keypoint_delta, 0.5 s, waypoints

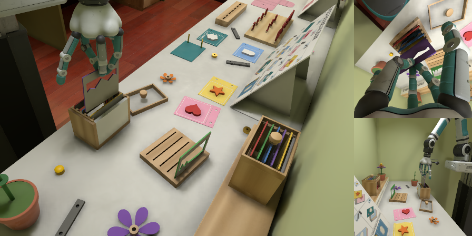R -138 381 527, 2 99 -10, 83 -7 -55, 2, tips 0 -7 145, 90 -29 145, 6 7 148, -6 8 147, -89 -29 145. Camera 593, 7 70 71, 99 -10 0

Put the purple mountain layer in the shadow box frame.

R501511502504500497497500502t500506497i500500500m492492493r507494494l500500500
